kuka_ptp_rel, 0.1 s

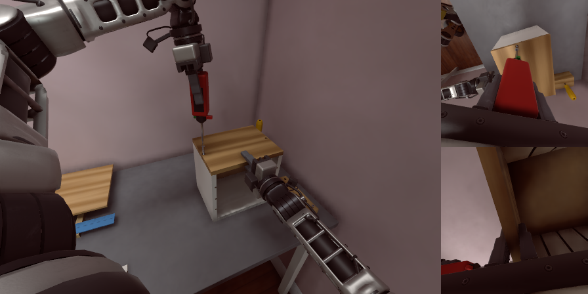R joints 48 -14 -70 51 14 7 -64, 519 288 993, 47 88 0, 0 0 -100, 15. L joints 138 64 -123 85 -66 96 140, 445 392 1190, 9 -14 -99, 84 54 0, 42. Torso joints 471. Base. Head 39 35. Camera 107 55 1361, 64 51 -57, 63 -78 0

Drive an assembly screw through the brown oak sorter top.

R: GRIP(0.0)
L: PTP_REL {A1 -0.09, A2 0.10, A3 -0.03, A4 0.15, A5 -0.07, A6 -0.14, A7 0.03}
L: GRIP(31.7)
